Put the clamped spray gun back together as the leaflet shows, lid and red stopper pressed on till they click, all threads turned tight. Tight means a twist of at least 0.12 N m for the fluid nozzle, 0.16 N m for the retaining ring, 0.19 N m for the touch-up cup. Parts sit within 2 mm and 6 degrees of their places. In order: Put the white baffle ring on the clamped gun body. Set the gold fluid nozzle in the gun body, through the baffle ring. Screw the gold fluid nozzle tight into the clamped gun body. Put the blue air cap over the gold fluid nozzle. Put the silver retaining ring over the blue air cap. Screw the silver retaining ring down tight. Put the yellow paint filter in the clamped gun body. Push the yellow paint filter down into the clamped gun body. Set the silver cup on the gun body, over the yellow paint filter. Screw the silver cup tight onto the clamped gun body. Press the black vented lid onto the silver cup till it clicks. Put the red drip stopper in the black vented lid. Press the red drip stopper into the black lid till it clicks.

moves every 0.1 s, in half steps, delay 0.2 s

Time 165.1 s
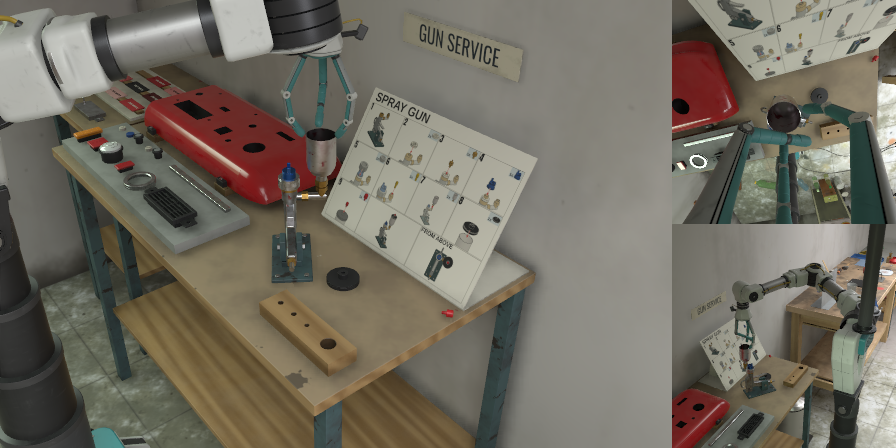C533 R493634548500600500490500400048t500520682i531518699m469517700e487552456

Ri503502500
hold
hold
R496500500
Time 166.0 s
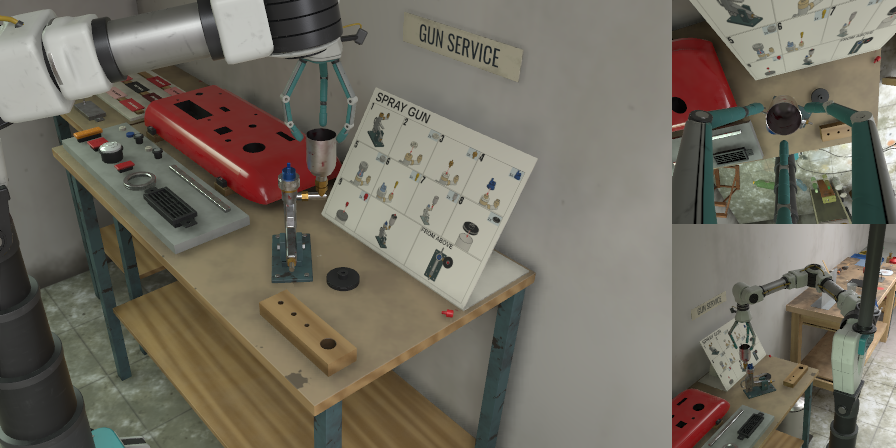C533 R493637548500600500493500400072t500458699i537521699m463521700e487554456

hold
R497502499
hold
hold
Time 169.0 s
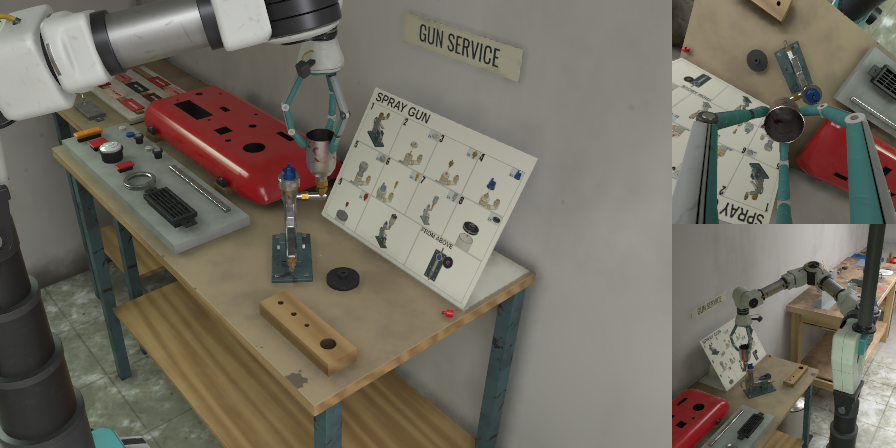C533 R493642548500600500445500584052t500468699i528517699m472516699e486550458

R495496498500658500500e494480506
R493498499500658500500
R493498499500660500500e492476507
R494496501499660498500
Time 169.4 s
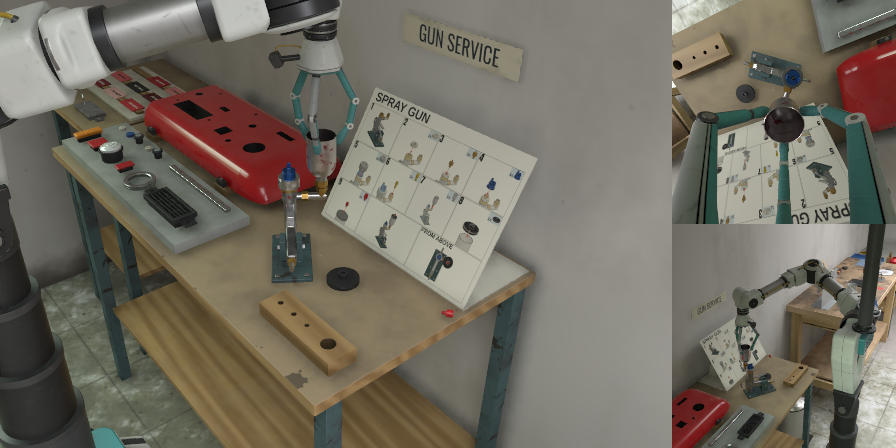C533 R493642548500600500530500595052t500468699i528517699m472516699e485547459

R494496501499660498500e491476509
R494496501499660498500i481486494
R494496501502660499500e491476509
R494496501502660499500
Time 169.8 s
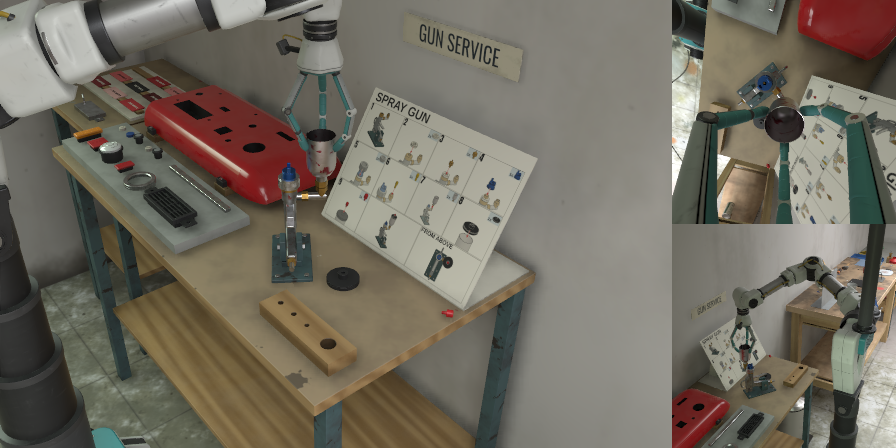C533 R493642548500600500593500536052t500468699i528517699m473516699e484543460

R495496503502660499500e488472511
R495496503500660500500
R495496503500632500500e487476514
R496496502500586500500
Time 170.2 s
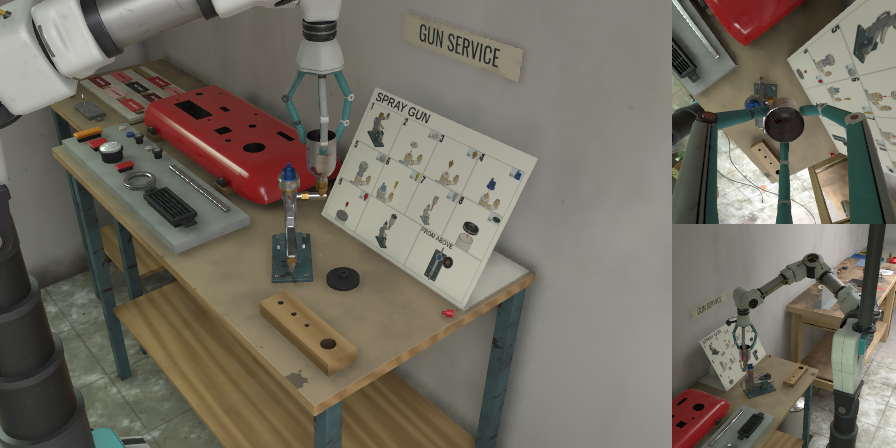C533 R493642547500600500587500451052t500468699i529516699m473516699e482539461

hold
Ri480487494m517487495
hold
hold
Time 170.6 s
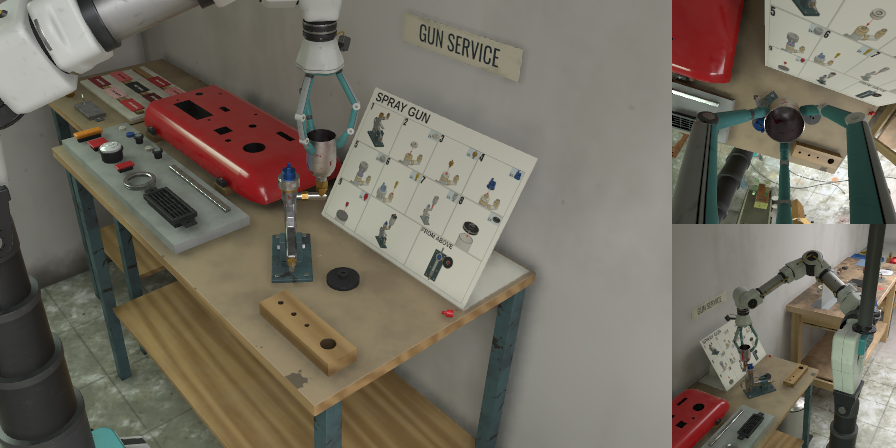C533 R493642548500600500545500411052t500468699i529516699m473516699e480535463

R496496502500498500500t500511498i485490496m513490497
R496496502500496500500t500504499i495497499m504497499
R496496500500494500500t500499500i501500500m500501500
R496496500500486500500t500499500i501500500m499501500
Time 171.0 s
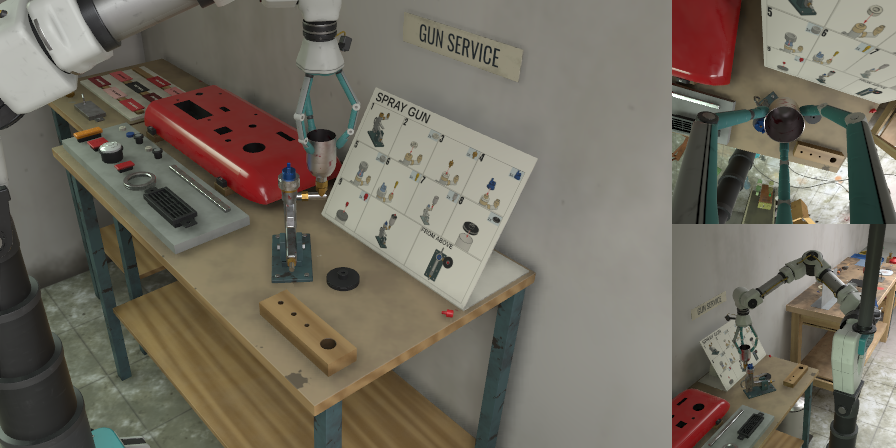C533 R493642548500600500544500410052t500468699i528517699m473516699e480535463

R496496500500446500500t500498500i502500500m499501500
R496498500500402500500t500497500i502500500m498501500e511522491
R497498499500368500500t500495500i504501500m496502500
R497498499500352500500m496502500
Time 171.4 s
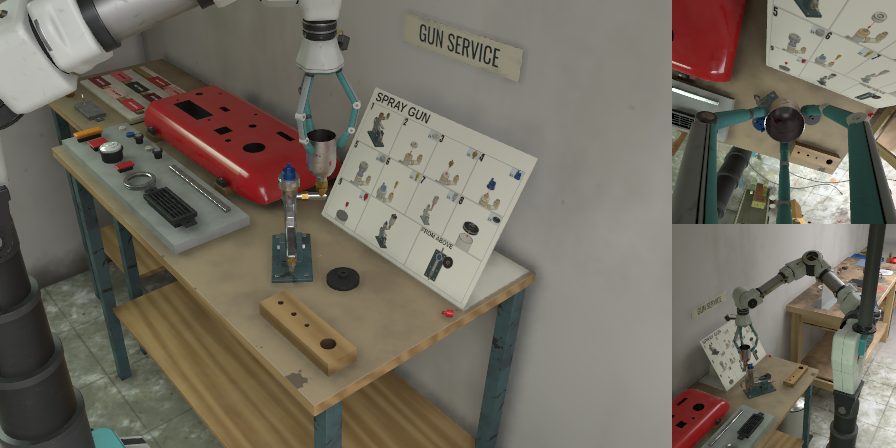C533 R493642548500600500552500415056t500466699i531519699m471518699e480536463

R497498499500346500500t500497501m497501500e513532486
R497498499500344500500i501501500m498501500
R497498499500344500500e510526492
R497496499500346500500
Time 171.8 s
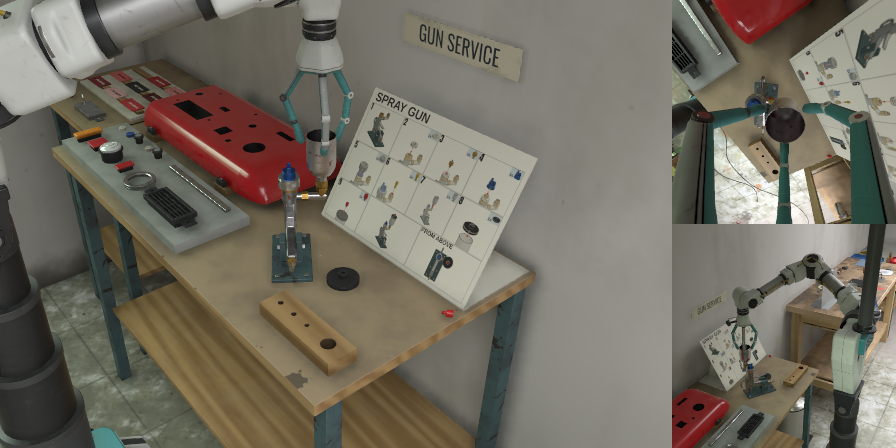C533 R493642548500600500597500475065t500461699i534519699m467520699e483540461

R497496499500346500500e510524492
R496498502500344500500
R496498502500344500500e507522496
R497498499498344501500
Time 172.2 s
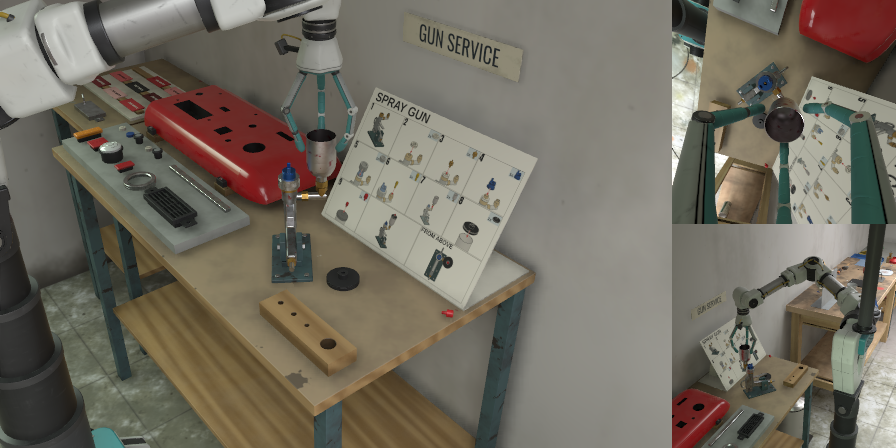C533 R493642548500600500582500558067t500460700i534520699m466520699e484544459

R497498499500344500500e506520494
R497496499500344500500
R496498500500344500500
R496498502500352500500e505520497
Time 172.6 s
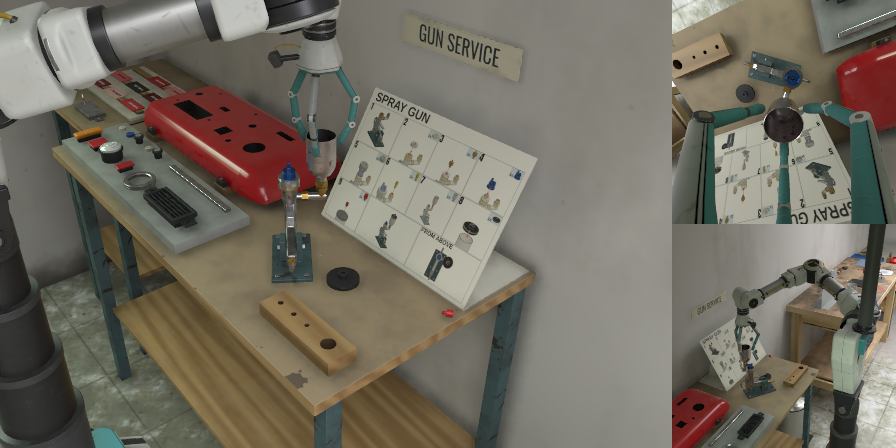C533 R493642548500600500508500600067t500460700i534520699m466520699e485547459

R496498502500394500500
R497498499500440500500
hold
hold
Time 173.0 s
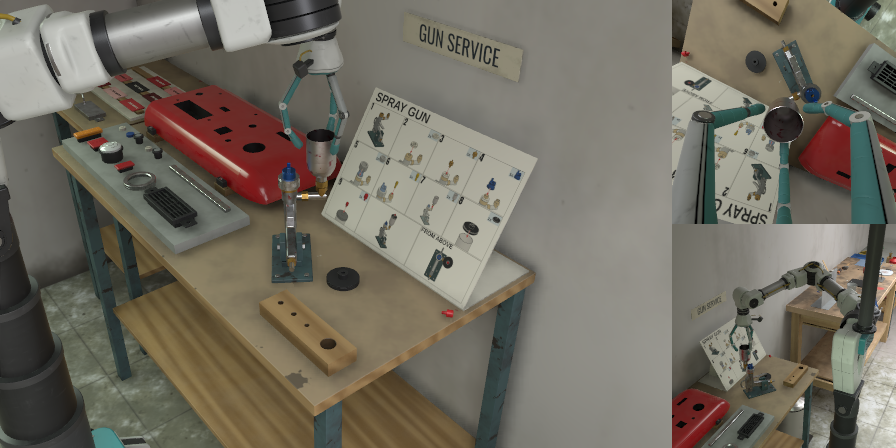C533 R493642548500600500434500575067t500460700i534520699m466520699e486550458

hold
hold
Rt500506500i495497500m504497500
Rt500511500i491495500m509494500
Rt500503500i496498500m504497500
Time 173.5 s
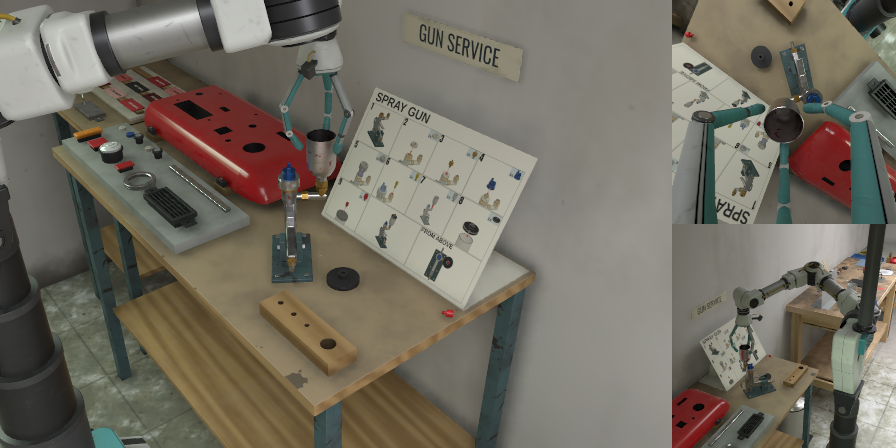C533 R493642548500600500427500568067t500460700i534520699m466520699e486551458

Rt500507498i490494498m510494498
Rt500514496i484491495m518490495
Rt500517495i481489494m521488494
R496496500500526500500t500516496
R494496501500572500500e498494501
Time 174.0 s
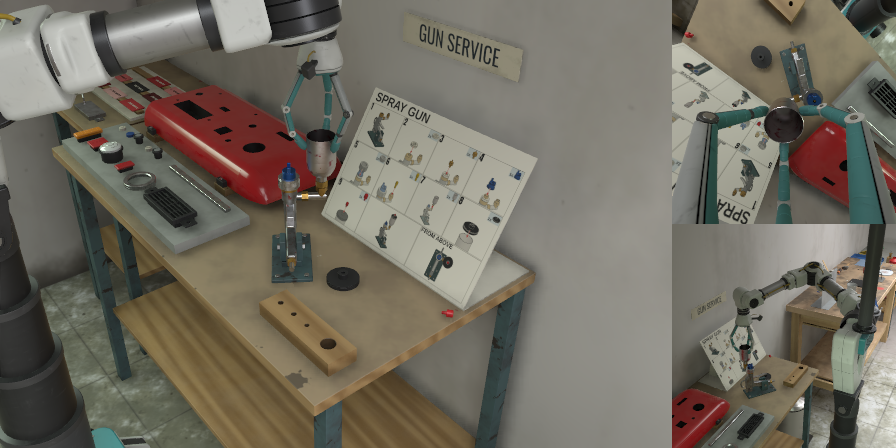C533 R493642548500600500427500568052t500468699i527516699m471517699e486551458

R494496501499616498500m520487494
R494496501499644498500e495484507
R494496501499654498500
R494496501500658500500e495482507
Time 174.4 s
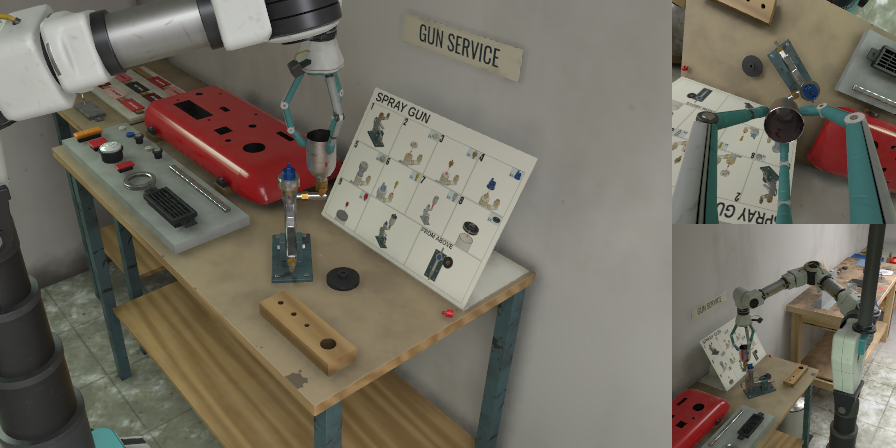C533 R493642548500600500459500591052t500468699i527516699m471517699e486550458

R494496501500658500500
R494496501500658500500e493478508
R494496501500658500500
R495496503499658498500e491478509
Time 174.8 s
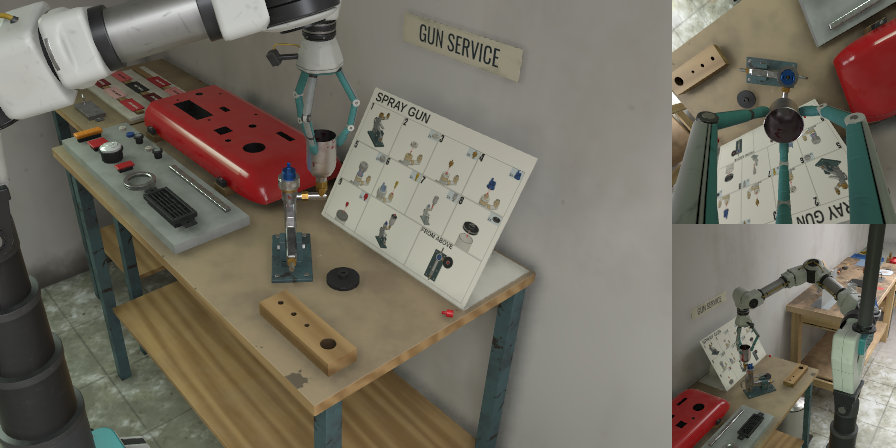C533 R493642548500600500544500590052t500468699i527516699m471517699e485547459

R494496501499658498500
R495496503499658498500e491478509
R496496502502658499500e491476509
R496496502502658499500
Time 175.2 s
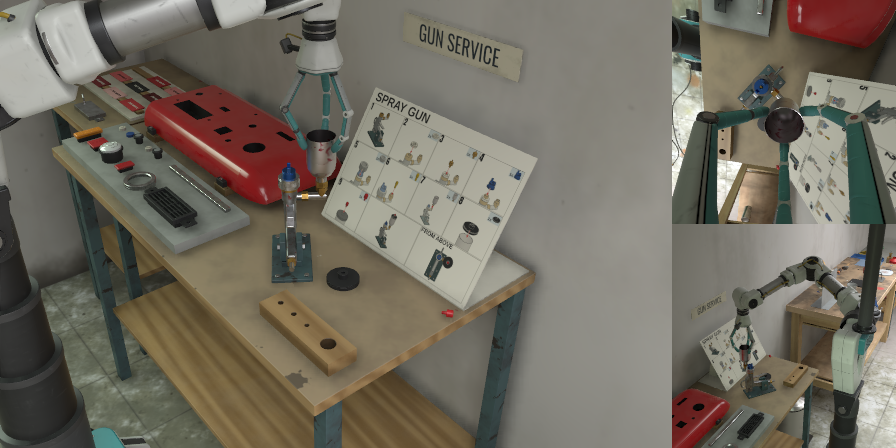C533 R493642548500600499597500524052t500469698i527516699m471517699e484543460

R496496502502658499500e489474513
R496496502500658500500
R496496502500632500500
R496496500500586500500t500513497i481488495m520486494
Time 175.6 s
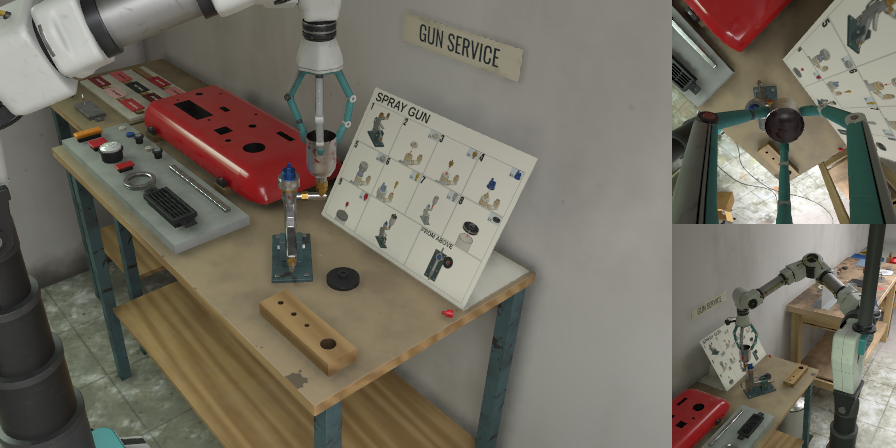C533 R493642548500600500580500440052t500469698i528516699m472517699e482539462

hold
hold
hold
hold
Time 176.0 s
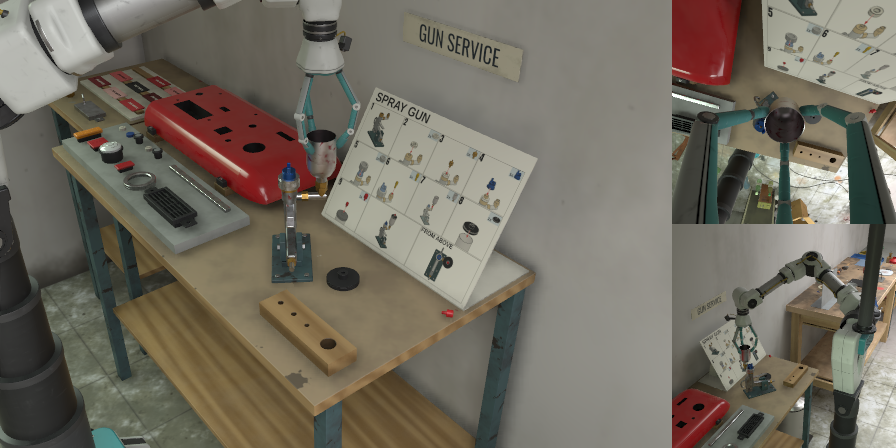C533 R493642548500600500544500410052t500469698i528516699m472517699e481536463

R495496503500498500500t500510498i484492496m514489496
R495496503500496500500t500503499i495497499m505496499
R496496502500494500500t500499500i501500500m499500500
R496496500500484500500i501500500m499500500
R496496500500446500500t500498500i501500500m499501500e504508495
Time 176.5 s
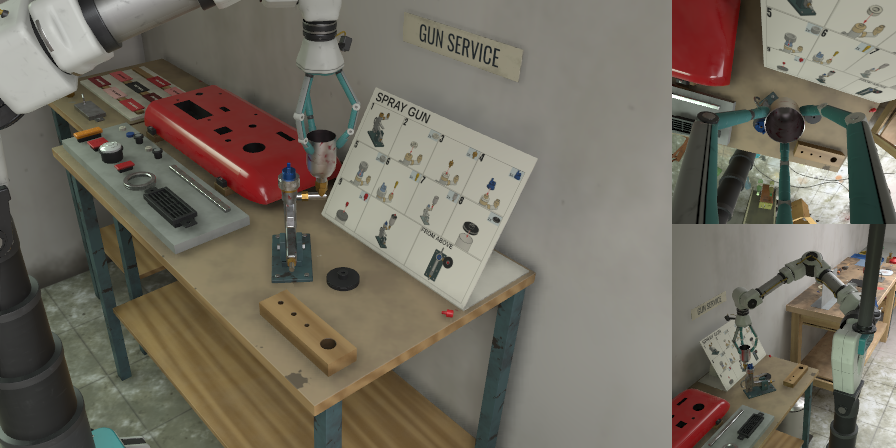C533 R493642548500600500543500410053t500469698i529517699m472518699e481536463

R497498499500400500500t500497500i502500500m499501500
R497498499500366500500t500495500i504501500m496502500
R497498499500350500500t500495501i503502500e515532485
R499498498500344500500
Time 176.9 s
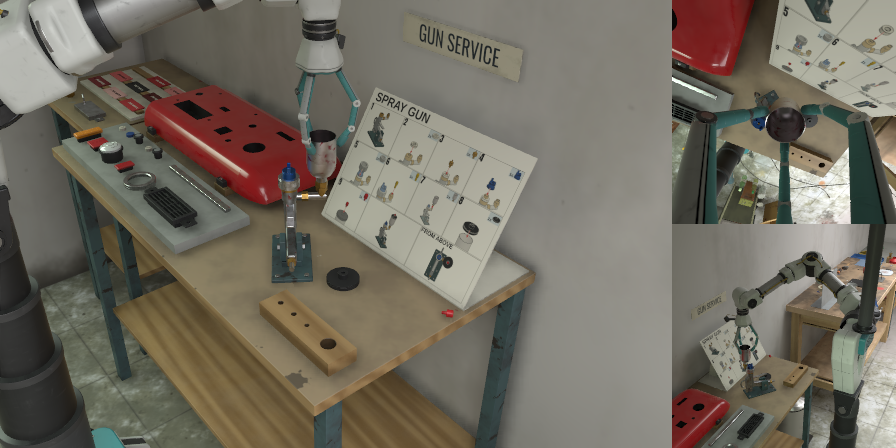C533 R493642548500600500564500423058t500466698i531518699m470519699e481537463

R497498499500342500500e510526490
R497500499500342500500t500499500
R497498499498342501500
R497498499498342501500e509526491
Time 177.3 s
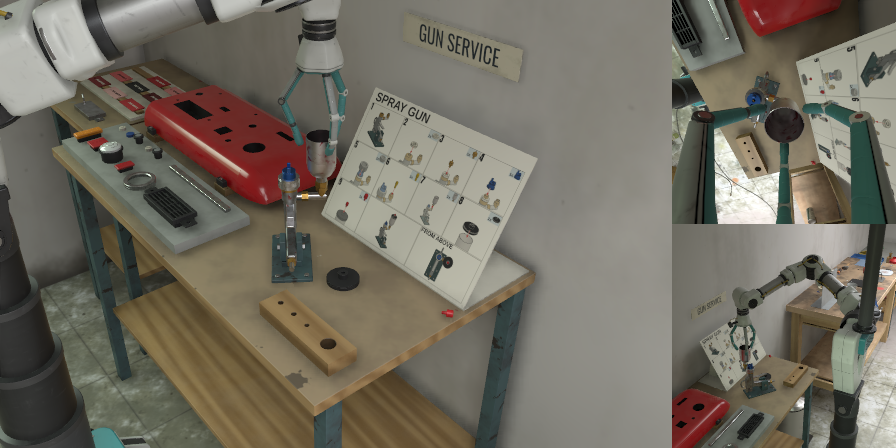C533 R493642548500600500600500497066t500461699i534520699m466520699e483542461

R497498499498342501500
R496498500501344502500e507520492
R496498500501344502500
R497496499501342502500e507522492
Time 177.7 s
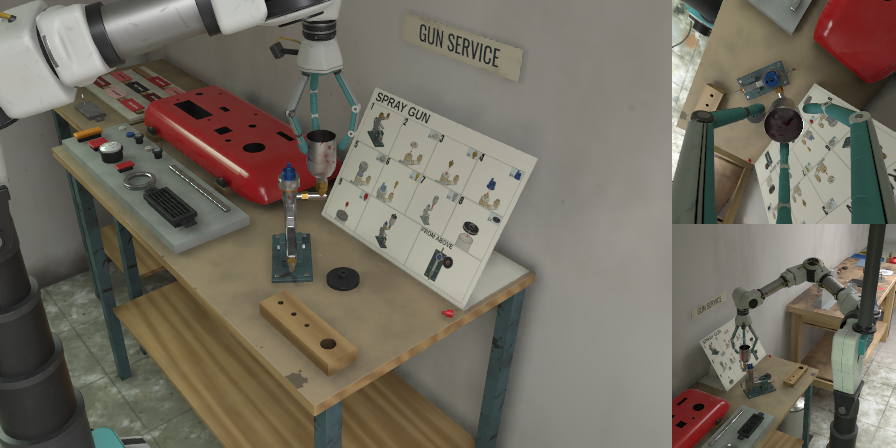C533 R493642548500600500566500575066t500460699i534520699m466520699e484545460

R497498499500342500500
R496498500500342500500e505520497
R496498500500342500500
R496498500500342500500e504514498
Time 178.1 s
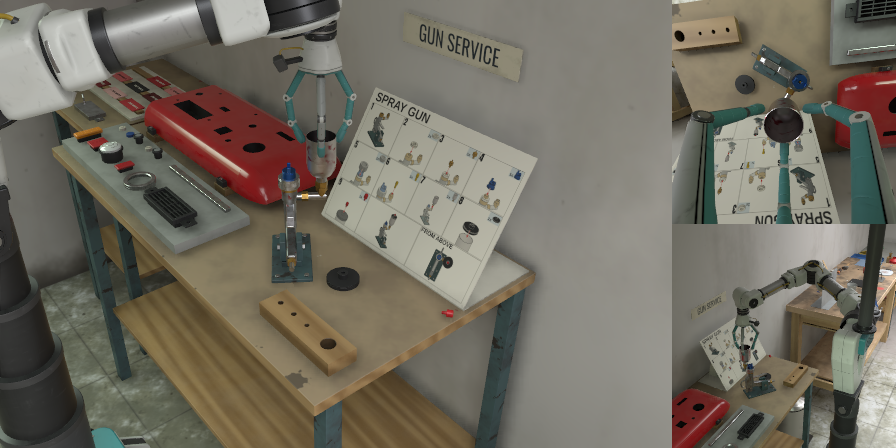C533 R493642548500600500484500599066t500460699i534520699m466520699e485549458

R496498500500350500500
R498496501500392500500
R496496502500438500500
hold
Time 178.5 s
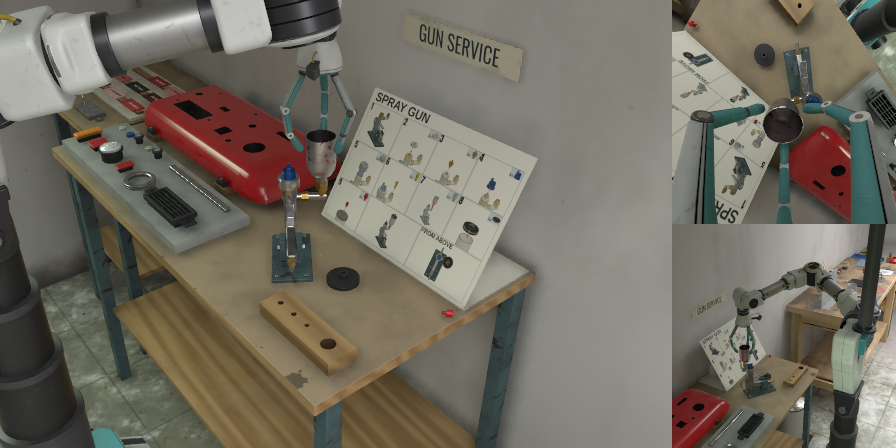C533 R493642548500600500414500551066t500460699i534520699m466520699e486551458

hold
R497498499
hold
Rt500505500i496497500m504497500
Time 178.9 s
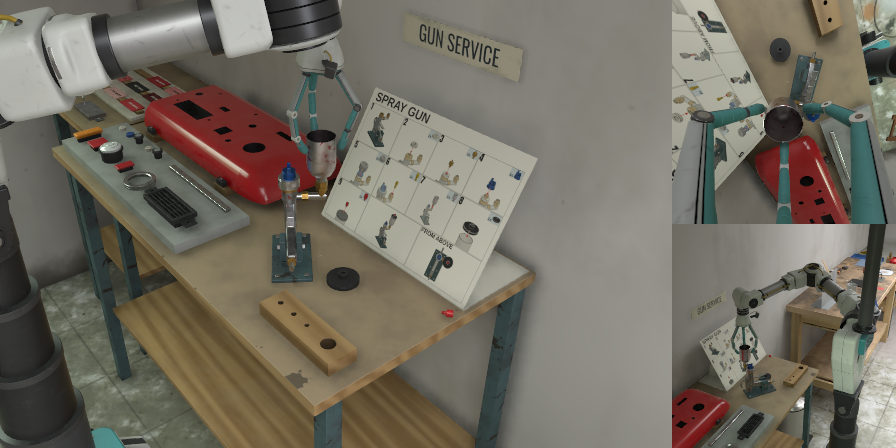C533 R493642548500600500404500526066t500460699i534520699m466520699e486552458

Rt500511500i491495500m509494500
Rt500504499i494497499m505496499
Rt500514496i482490495m518489495
Rt500527492i468481488m533481488
Rt500535489i458476483m543476482
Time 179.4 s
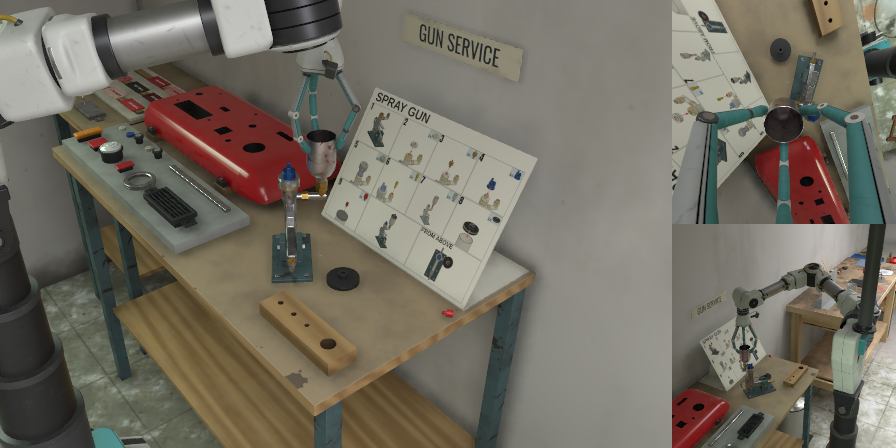C533 R493642548500600500404500526055t500466699i529516699m471517699e486552458

R496496500499524498500m542476482
R496496500499566498500e498494501
R496496500499606498500i459476482
R496496500502630499500e497486499
R496496500502638499500
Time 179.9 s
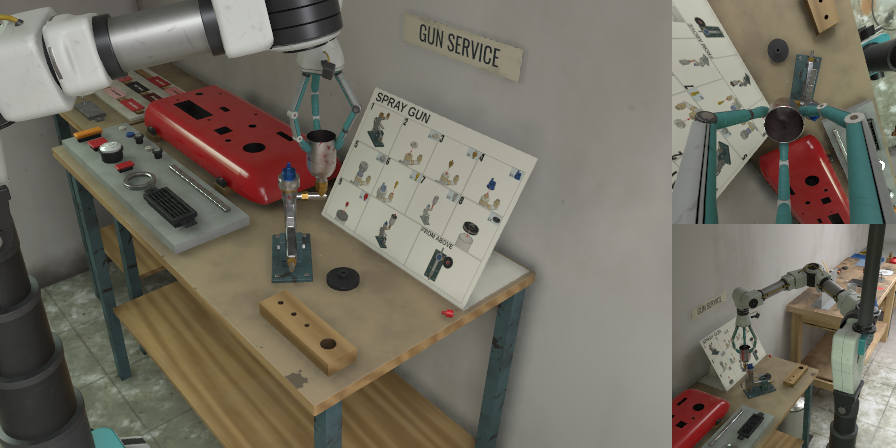C533 R493642548500600500407500538050t500468698i527516698m473516698e486552458

R496496500502642499500e496484502
R496496500500642500500
R496496500499642498500e496484505
R496496500499642498500
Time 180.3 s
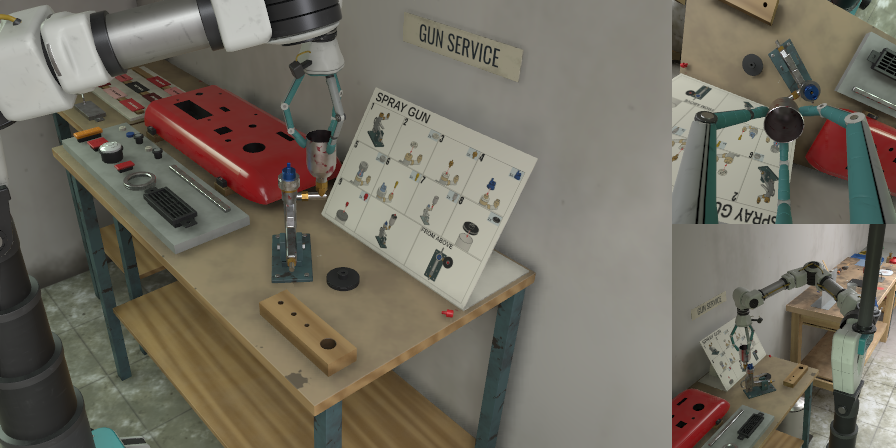C533 R493642548500600500457500590050t500468698i527516698m473516698e486550458

R496496500499642498500e495482503
R496496500500644500500
R496496500500644500500e494480506
R496496500500642500500
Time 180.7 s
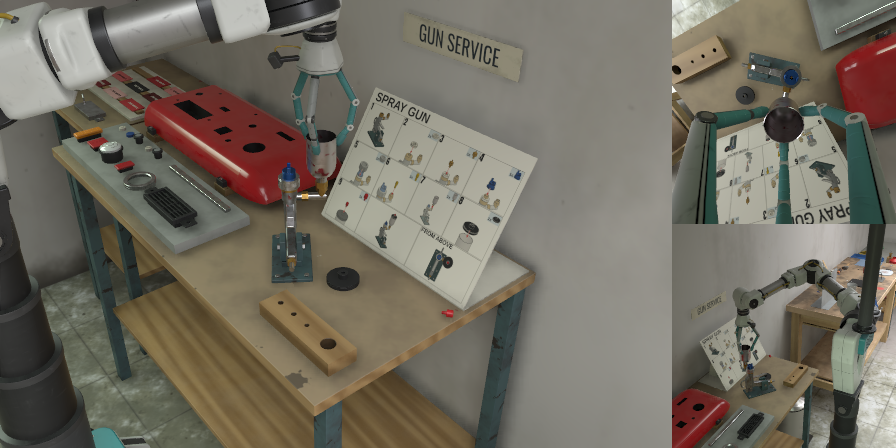C533 R493642548500600500534500594050t500468698i527516698m473516699e485547459

R496496500499642498500
R496496500499636498500e492480507
R496496500500628500500
R496496500500616500500
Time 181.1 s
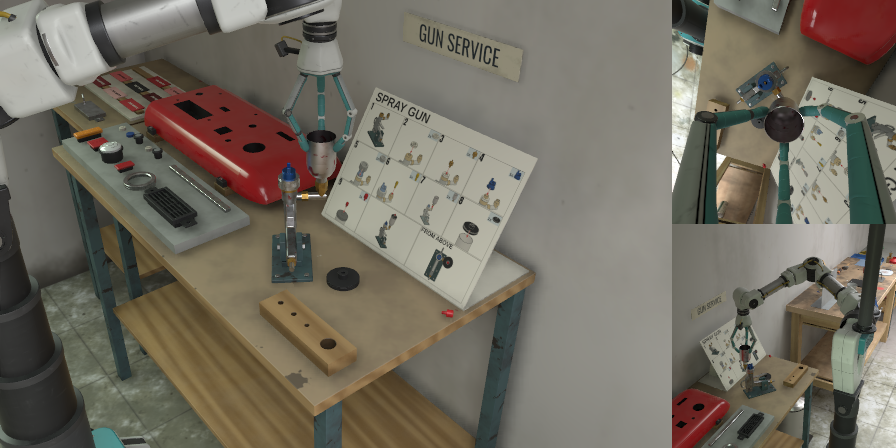C533 R493642548500600500591500542050t500468698i527516698m473516699e484544460

R496496500500606500500t500532490i459474482e494484506
R496496500500598500500
R494496501500590500500i457477482m539473482
R495496503500570500500
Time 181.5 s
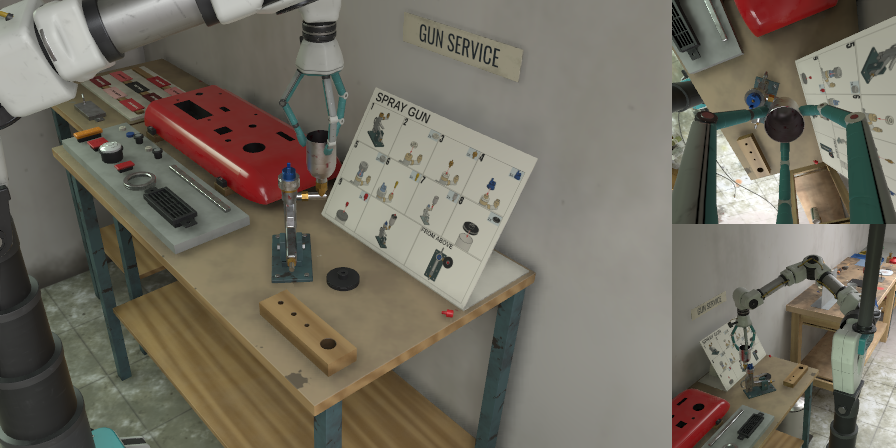C533 R493643548500600500597500476050t500468698i529515698m474517698e483541461

R497496504500544500500i454480482m535471483
R496496502i452482481m534468482
Ri451485482m533465483
Ri451486481m532464482
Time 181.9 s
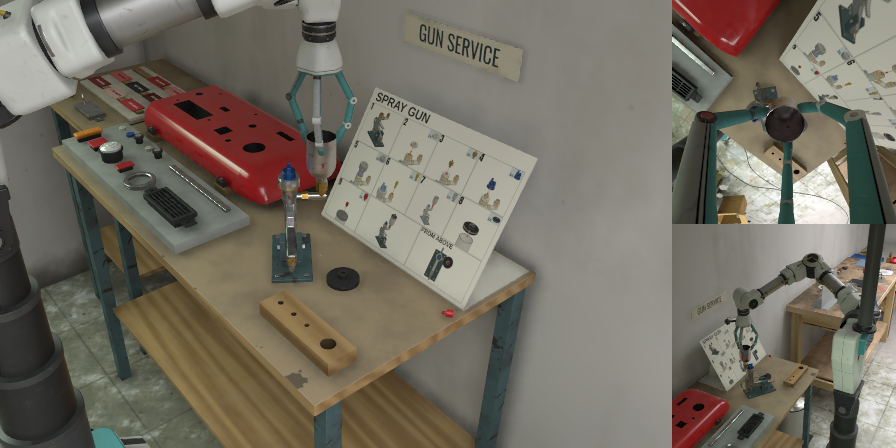C533 R493643548500600500579500439050t500469698i531511698m478521698e482539462

Ri450487481m532463482
Ri450488482m531462482
Ri450489482m531461482
Rt500516496i475491493m519483493
Rt500501500i500499500m501500500
Rt500499500i501500500m499500500
Rt500498500i501501500m498500500
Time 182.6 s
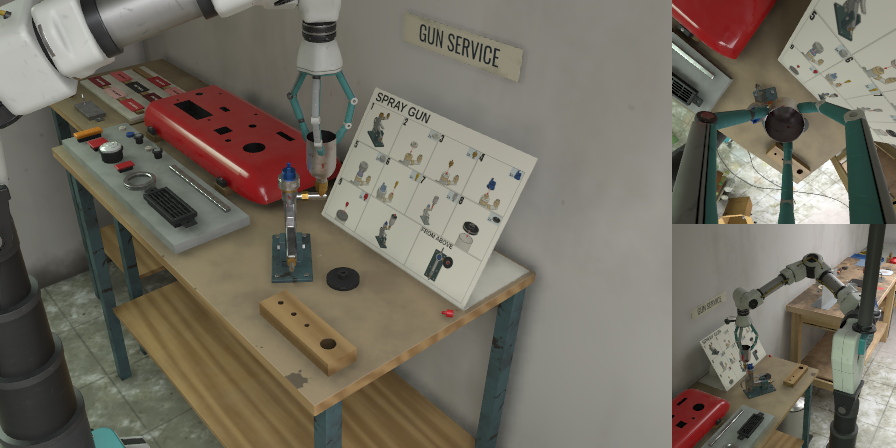C533 R493642548500600500578500437051t500469698i531510698m477521698e482539461

Rt500498500i500501500m498499500
Rt500498500i501501500m498500500
Rt500493500i505507500m491501500
Rt500493501i504508500m490500500
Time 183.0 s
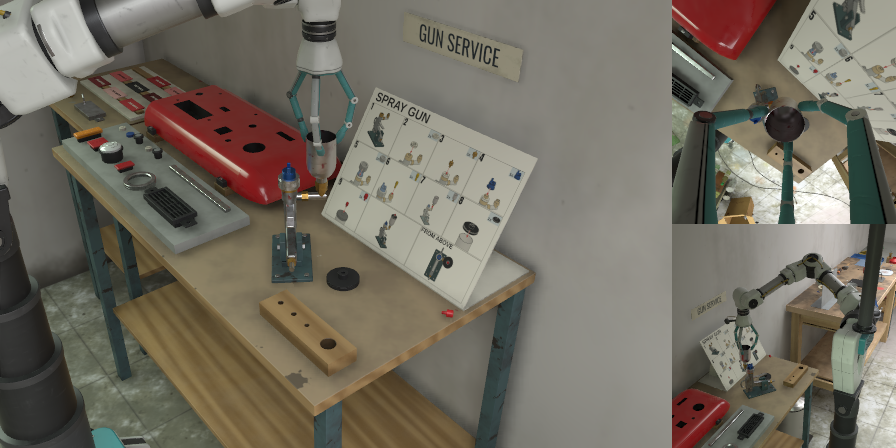C533 R493642548500600500577500436056t500466698i534511699m475523699e482539462

Ri502507501m492499501
hold
Rt500499501m498499501
Ri499501500m499499500
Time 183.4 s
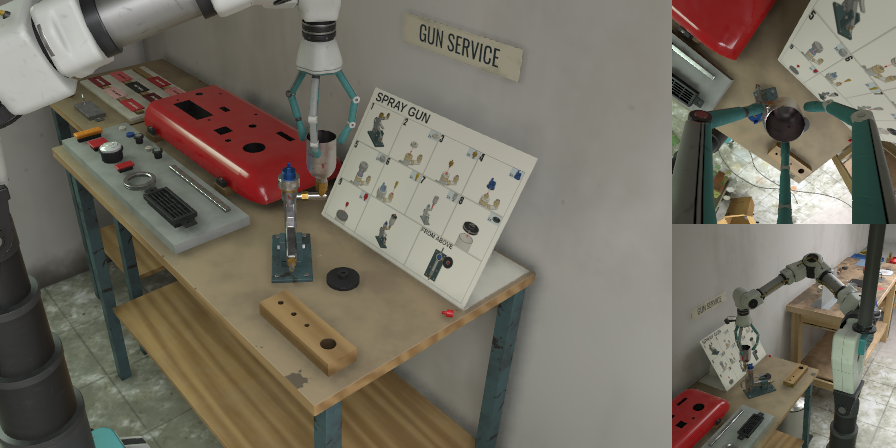C533 R493642548500600500577500436071t500459699i537520699m464522699e482539462

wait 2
R496466500499490498500
R500438496499476498500e494478485
R508420468500446500500e497474454
R519430430500416500500e505488417
R532470393500390500500e515514387
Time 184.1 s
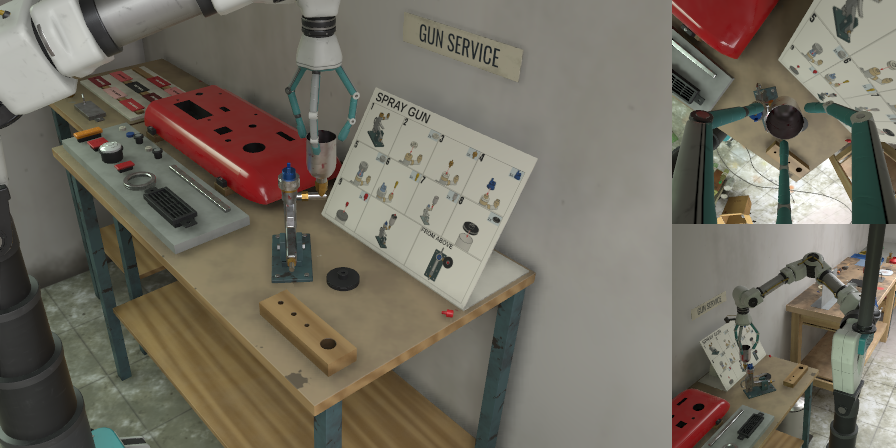C533 R493639548500600500580499440072t500458700i536521699m463521700e482537461

R539518371498372501500e519542373
R539568373498362501500e520564384
R533606390498360501500e518576408
R523634418498366501500e516580438
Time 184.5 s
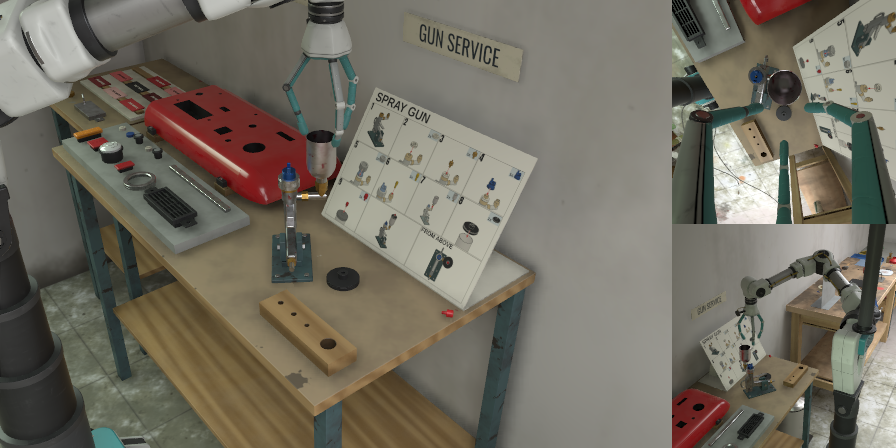C533 R498632534501600500599499489072t500458700i536521699m463521700e483537445

R515650444498380501500e516580471
R507660467500410500500e516580496
R502664483500442500500e516594509
R498662492e514600513
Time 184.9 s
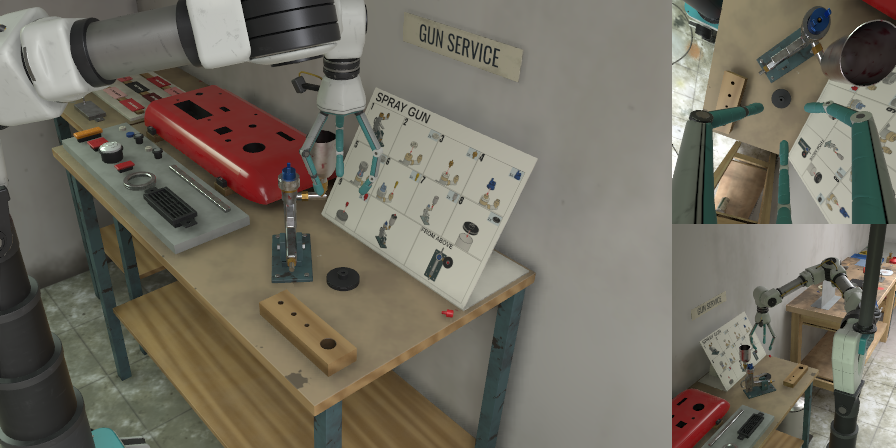C533 R503652518500600500580500559072t500458700i536521699m463521700e486549433

R498654496
R497628499
R497596499
R496556500
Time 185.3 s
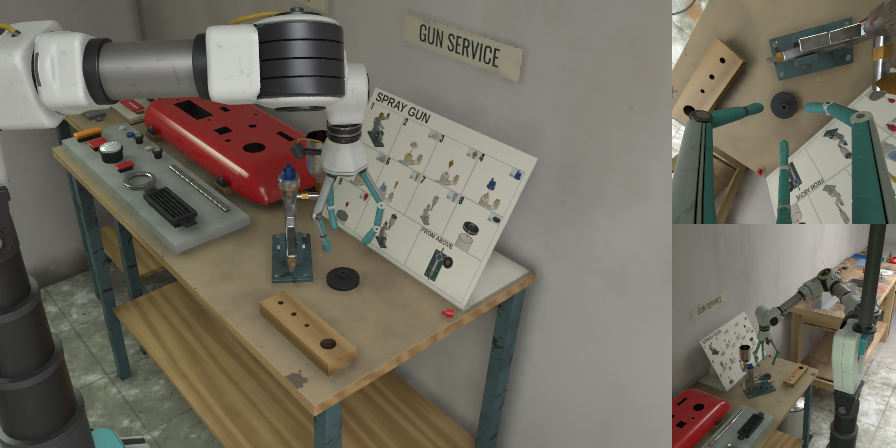C533 R504678516499600499563501578072t500458700i536521699m463521700e488564436

hold
hold
hold
hold
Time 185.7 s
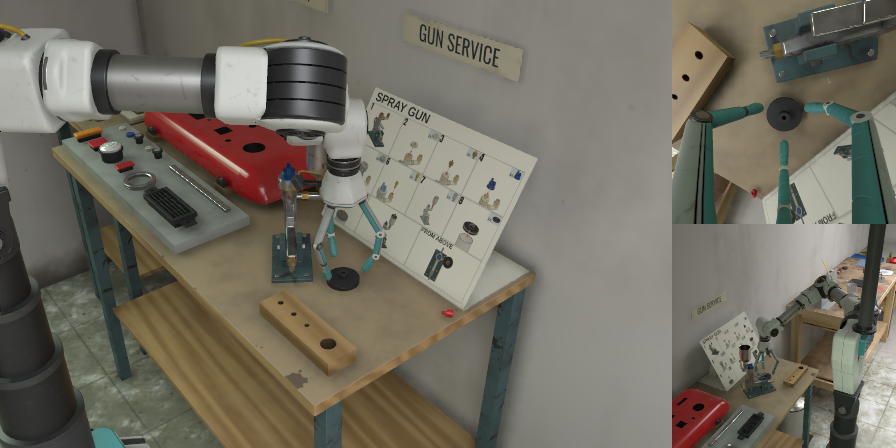C533 R504691516500600500563501578072t500458700i536521699m463521700e489571438

R499504498t500503500i498499500m502498500
R499512498t500508500i493496500m507496500
R501518497t500512500i490494500m510494500
R499518498t500512500i490494500m511494500
R499516498t500512500i490494500m511494500
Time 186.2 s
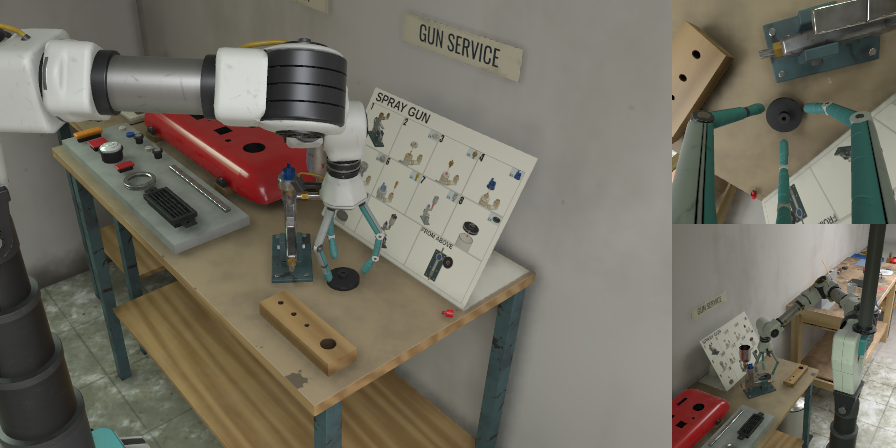C533 R504692516500600500563500578066t500461700i534520700m466520700e489572438

R497512499t500503499i496498499m504498499
Rt500507498i490494497m509495497
Rt500503500i497498500m503498500
Rt500503500i497498500m503498500
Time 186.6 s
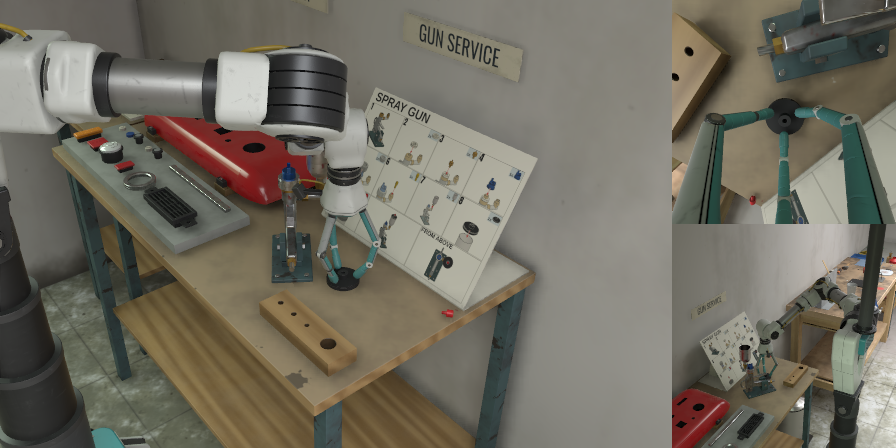C533 R504695515500600500563500578037t500476699i522513699m478513699e489574439

Rt500507498i492496498m508495498
Rt500501500i499500500m501500500
Rt500504500i494497499m506497499
Rt500500502i501500502m499500502
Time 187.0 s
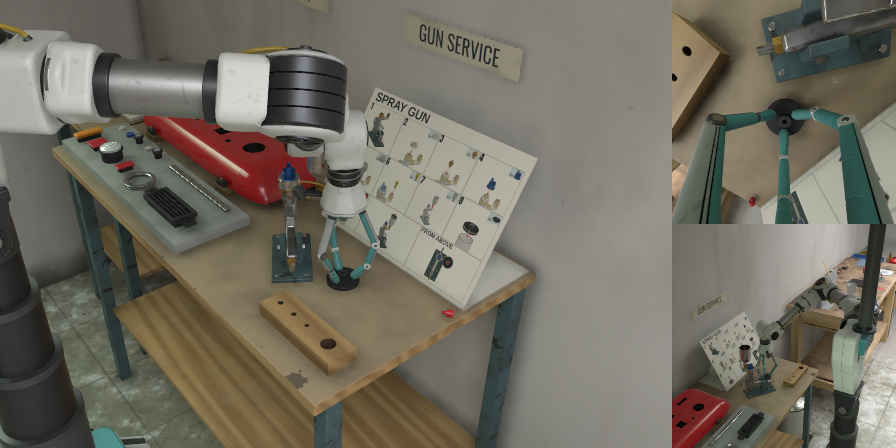C533 R504696515500600500563500578024t500481698i516509698m484509698e489574439

Rt500502501i499499502m501499502
Rt500503501i499499502m501499502
Rt500504501i497498501m503498501
R497500499500498500500t500501499i499499499m502499499
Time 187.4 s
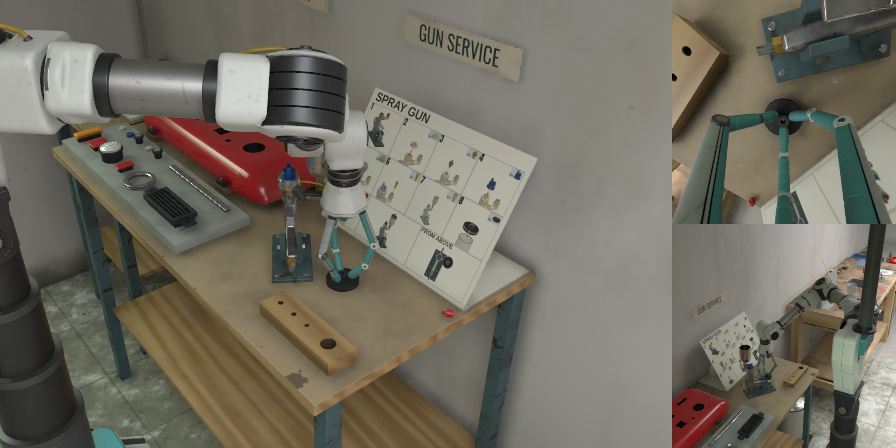C533 R504696516500600500563500578019t500483699i513508699m487508699e489574439

Rt500505498i492496497m508496497
Rt500511496i486492494m514492494
Rt500514495i483491493m516490493
R496484500499498498500
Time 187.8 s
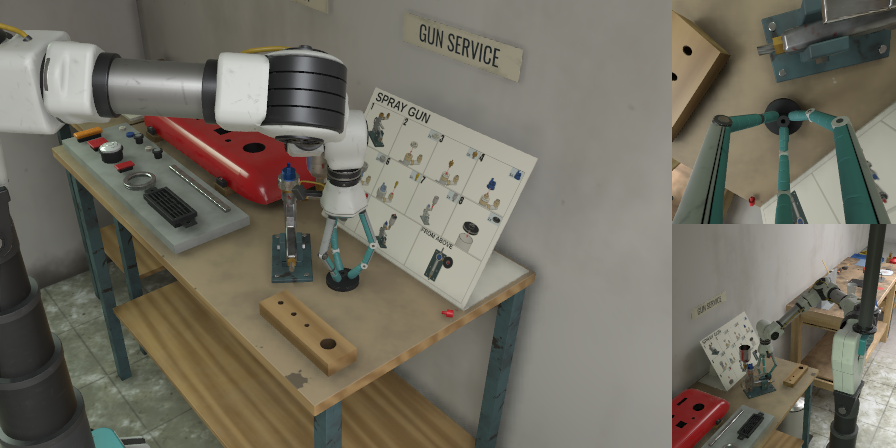C533 R504695516500600500562500578016t500485699i512507699m488507699e489574439

R496458500499490498500i485490494e500476491
R496420502500474500500t500512496e500458479
R496386502500452500500e496440472
R496362502500430500500e494436464
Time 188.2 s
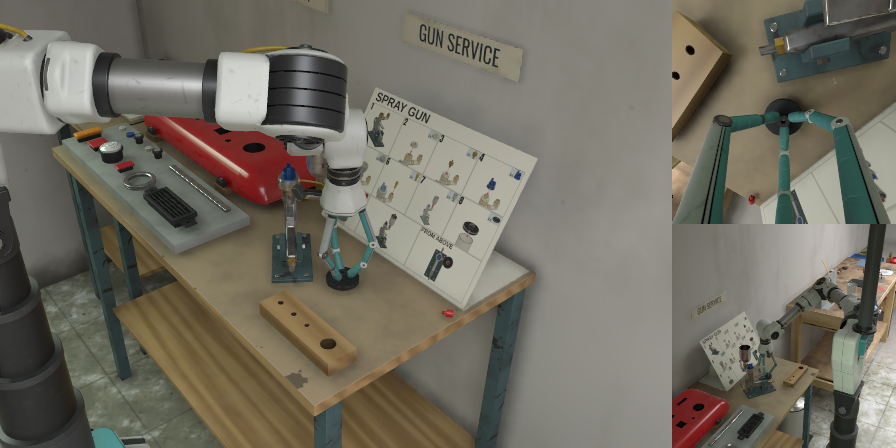C533 R504694515500600500561500579014t500486699i511507699m489507699e489573438

R497348499500412500500e491432464
R496342500498400501500e489432463
R496342500498390501500e487434468
R496340505498384501500e486440475
